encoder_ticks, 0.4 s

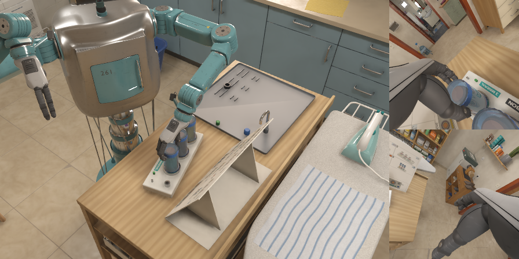R joints 106 52 -51 108 81 -112 49, 442 -273 443, 0 0 -100, 100 0 0, 96, tips 15 -12 123, 21 106 124, 4 106 125. L joints 101 33 -107 92 99 -39 -8, 517 65 142, 0 0 -100, -45 89 1, 64, tips 15 -7 125, 24 -86 126, 6 -86 125. Torso joints 364. Base. Camera 1342 -221 1142, -63 29 -72, 43 90 0
3258,2643,1472,3281,2965,773,2604,96,15,-12,123,21,106,124,4,106,125,3195,2419,828,3100,3179,1600,1961,64,15,-7,125,24,-86,126,6,-86,125,364,0,0,2048

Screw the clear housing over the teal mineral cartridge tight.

3258,2642,1472,3280,2964,774,2603,96,15,-12,123,21,106,124,4,106,125,3190,2415,845,3233,2748,1469,2676,65,15,-6,125,24,-86,126,6,-86,125,364,0,0,2048
